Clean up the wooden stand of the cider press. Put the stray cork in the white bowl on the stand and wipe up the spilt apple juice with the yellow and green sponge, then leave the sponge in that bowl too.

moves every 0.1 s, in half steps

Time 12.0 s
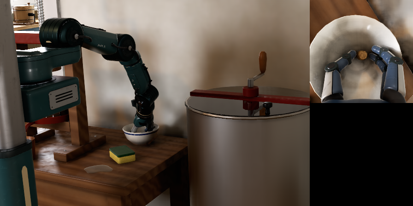C514 R478651723486579560587481546029t500481622i510527623m490522624e466559663

Ri500495500m500500499
Ri500494500
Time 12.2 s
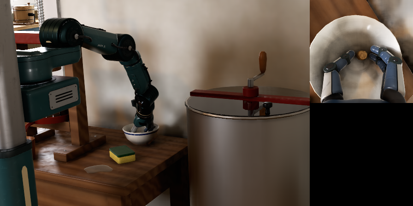C514 R478651723486579560587481546029t500479622i510524623m490522624e466559663

Rt500499500
hold
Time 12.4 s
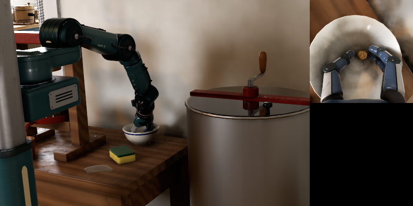C514 R478651723486579560587481546028t500479622i510521623m490522624e466559663

hold
R500476494t500491500i500508500m500508500
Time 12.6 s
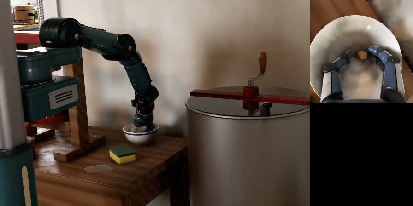C514 R478651723486579560587481546029t500478622i510521623m490522624e466559663

R501452487501500502500t500483500i500517500m500516500
R501432478501502504500t500476500i500524500m500523500
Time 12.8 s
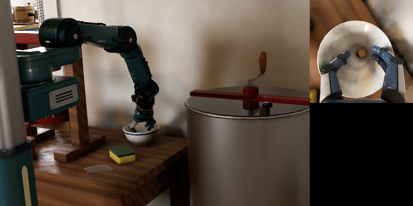C514 R479645721485579560587481546049t500467622i510531623m490531624e467553664

R496426467502504506500t500476500i500527500m500526499
R487442447503506509500m500519499
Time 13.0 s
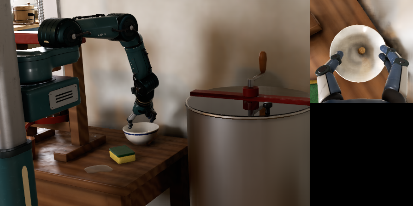C514 R478637717485578561588483544081t500452623i510548624m490547624e469543664

R477464425507508512500t500489499
R469486409508510516500
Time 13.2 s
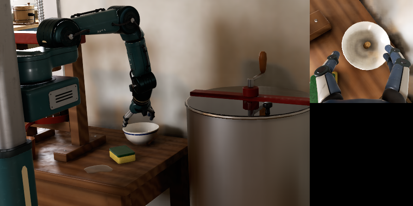C514 R475634708484575564591486540092t500447622i510553623m490553623e471537661

R463500401508510521500t500497500
R464510396507510519500
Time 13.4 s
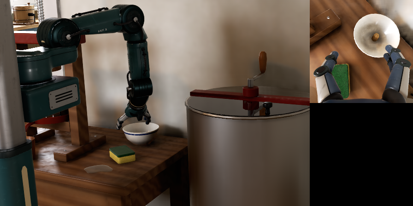C514 R471634697481572566593492536095t500445622i510554623m490554623e474536656

R466518397508510516500
R469522405506508515500
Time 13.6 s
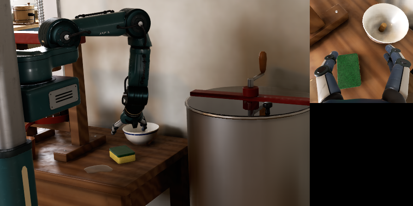C514 R468636686480569569595496532095t500445622i510554623m490554623e480539649

R472522414504504511500
R478518436503502508500
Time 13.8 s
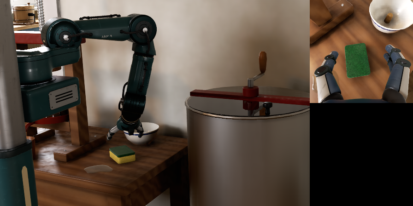C514 R465639678479567571595499530095t500445622i510554623m490554623e484543642

R486514456501502504500
R492508477
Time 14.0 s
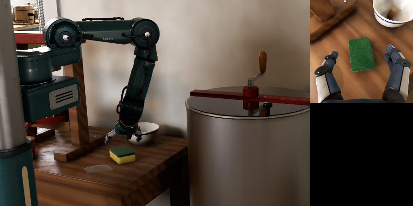C514 R464640674478567571596499529095t500445622i510554623m490554623e487546638

hold
hold
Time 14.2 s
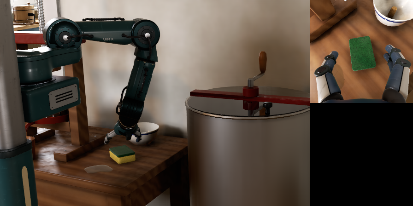C514 R464640674478567571596500530095t500445622i510554623m490554623e487546637

hold
hold
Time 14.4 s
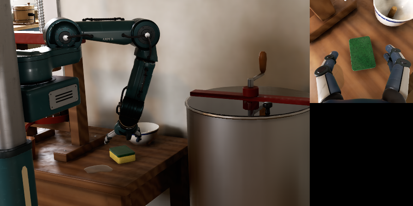C514 R464640674478567571595500530095t500445622i510554623m490554623e487546637

R499516503
R496534508
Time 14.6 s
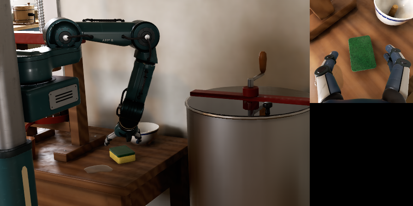C514 R464643674478567571595500530095t500445622i510554623m490554623e487547637

R495544510
R495546510
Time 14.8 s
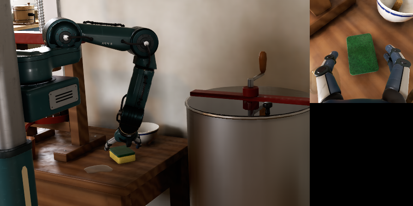C514 R463648676478567571595500530095t500445622i510554623m490554623e485552639

R496540508
R498528505
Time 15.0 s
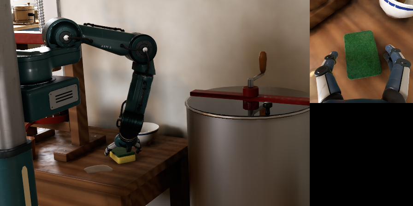C514 R463652677478567571595500530095t500445622i510554623m490554623e484557639

R499514503500500500500
hold
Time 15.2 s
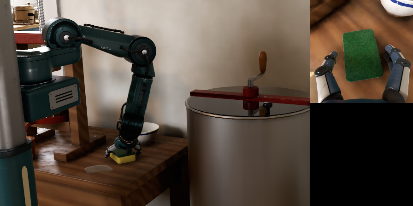C514 R463654677478567571595500530095t500445622i510554623m490554623e483559640

R499500498
hold
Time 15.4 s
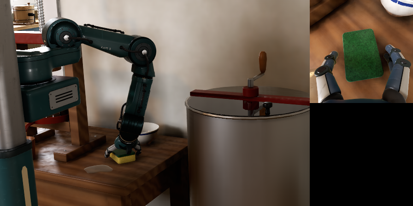C514 R463654677478567571595500530095t500445622i510554623m490554623e483559640

hold
hold
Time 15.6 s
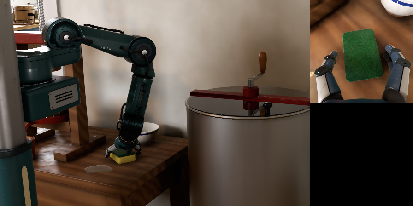C514 R463654677478567571595500530095t500445622i510554623m490554623e483559640

Rt500509500i500492500m500491500
Rt500513500i500488500m500488500
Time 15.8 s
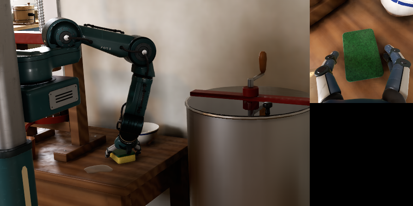C514 R463654677478567571595500530086t500449623i510550623m490549623e483559640

Ri500489500m500488500
Rt500507500i500489500m500488500
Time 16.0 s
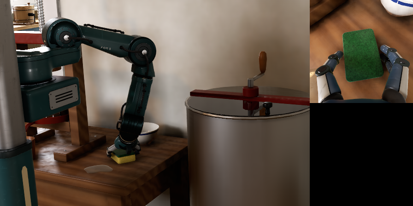C514 R463654677478567571595500530072t500456622i510543623m490542623e483559640

Rt500504500i500488500m500488500
Rt500504500i500488500m500489500
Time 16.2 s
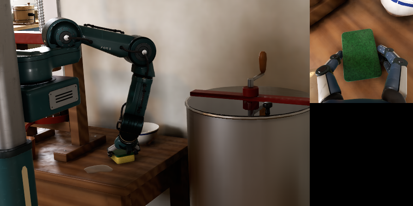C514 R463654677478567571595500530063t500458623i510536623m490535623e483559640

Rt500506500i500495500m500495500
Rt500509500i500495500m500495500
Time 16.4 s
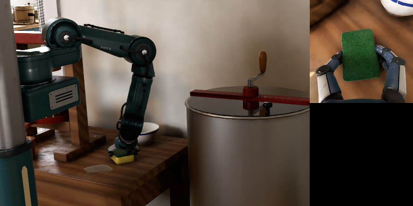C514 R463654677478567571595500530059t500460623i510533623m490533623e483559640

Rt500510500
Rt500500499i500498500m500498500
